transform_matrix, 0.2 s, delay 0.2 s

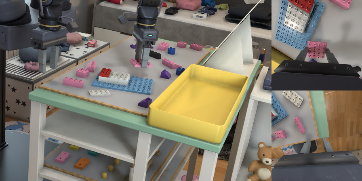R 332 -326 74, 0 0 -100, -13 -99 0, 42. L 528 -37 64, 0 0 -100, -61 79 0, 63. Base. Camera 1007 -1461 545, -30 88 -37, 92 36 12
right matrix: 0.991 -0.133 0.003 0.332 -0.133 -0.991 0.000 -0.326 0.003 0.000 -1.000 0.074; gripper: 0.042
left matrix: -0.792 -0.611 0.002 0.528 -0.611 0.792 -0.001 -0.037 -0.001 -0.001 -1.000 0.064; gripper: 0.063
base: 0.000 0.000 0.000

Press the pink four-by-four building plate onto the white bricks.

right matrix: 0.991 -0.132 0.002 0.332 -0.132 -0.991 -0.002 -0.326 0.003 0.001 -1.000 0.074
left matrix: -0.951 -0.310 0.001 0.506 -0.310 0.951 -0.010 -0.136 0.002 -0.009 -1.000 0.064; gripper: 0.053
